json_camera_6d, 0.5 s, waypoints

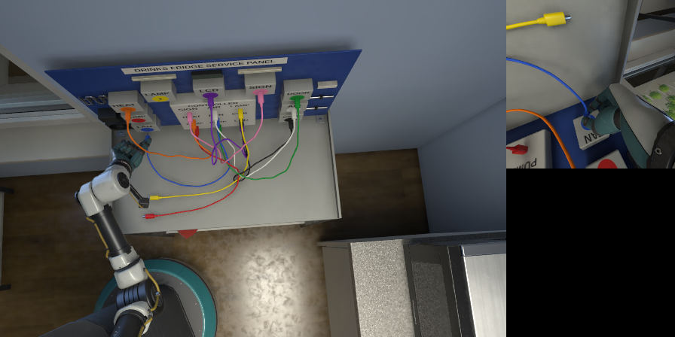R -319 -78 1215, 48 -73 50, -63 11 77, 1, tips 17 36 125, 16 59 126, 7 46 62, -10 43 56, -22 42 50. Base. Camera 1270, 0 -18 -98
{"arm": {"position": [-0.319, -0.078, 1.215], "rotation": [0.614, 0.678, 0.404, -0.629, 0.112, 0.769], "gripper": 0.001, "thumb": [0.017, 0.036, 0.125], "index": [0.016, 0.059, 0.126], "middle": [0.007, 0.046, 0.062], "ring": [-0.010, 0.043, 0.056], "little": [-0.022, 0.042, 0.050]}, "base": [0.000, 0.000, 0.000]}

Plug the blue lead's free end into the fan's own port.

{"arm": {"position": [-0.319, -0.081, 1.214], "rotation": [0.647, 0.643, 0.410, -0.630, 0.148, 0.762], "gripper": 0.000, "thumb": [0.017, 0.048, 0.121], "index": [0.018, 0.046, 0.121], "middle": [0.007, 0.045, 0.062], "ring": [-0.010, 0.043, 0.056], "little": [-0.021, 0.041, 0.051]}, "base": [0.000, 0.000, 0.000]}
